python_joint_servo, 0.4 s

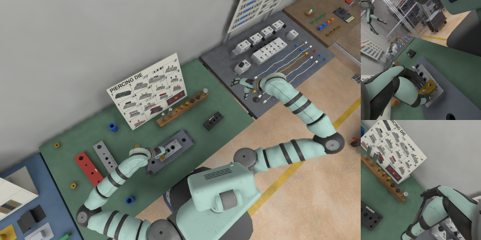R joints 65 144 -44 118 146 -64 23, 376 -440 1123, 0 0 -100, 100 0 0, 81, tips 13 -10 103, 20 89 104, 5 90 105. L joints 77 58 -53 127 117 -76 13, 377 47 932, -3 1 -100, 2 100 1, 19, tips 13 -24 104, 20 -55 105, 5 -55 105. Torso joints 176. Base. Camera 241 112 1844, 24 -28 -93, -61 -79 8
right.servo_j([1.140, 2.506, -0.773, 2.054, 2.548, -1.123, 0.405])
right.gripper.move(0.081)
right.move_thumb(0.013, -0.010, 0.103)
right.move_index(0.020, 0.089, 0.104)
right.move_middle(0.005, 0.090, 0.105)
left.servo_j([1.344, 1.015, -0.921, 2.217, 2.036, -1.327, 0.231])
left.gripper.move(0.019)
left.move_thumb(0.013, -0.024, 0.104)
left.move_index(0.020, -0.055, 0.105)
left.move_middle(0.005, -0.055, 0.105)
torso.move(0.176)
base.move(0.000, 0.000, 0.000)

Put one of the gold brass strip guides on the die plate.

left.servo_j([1.293, 1.000, -0.941, 2.216, 1.970, -1.305, 0.208])
left.gripper.move(0.004)
left.move_thumb(0.015, -0.040, 0.099)
left.move_index(0.018, -0.045, 0.102)
left.move_middle(0.005, -0.048, 0.102)
